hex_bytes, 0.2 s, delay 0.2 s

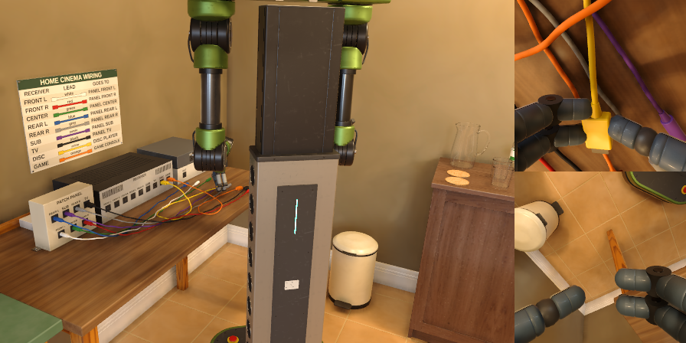R 341 485 1798, -11 99 10, -77 -3 -63, 23, tips 0 -20 129, 12 20 131, -12 19 130. L -148 702 1744, 3 100 1, -39 0 92, 12, tips 0 14 126, 12 -14 129, -12 -16 130. Base. Camera 726, 1 33 94, 100 -3 0

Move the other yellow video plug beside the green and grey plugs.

800800800800800800D2A8008008008008008008008008008008EA7E5836829742FF3800800800800800800800800800800800800
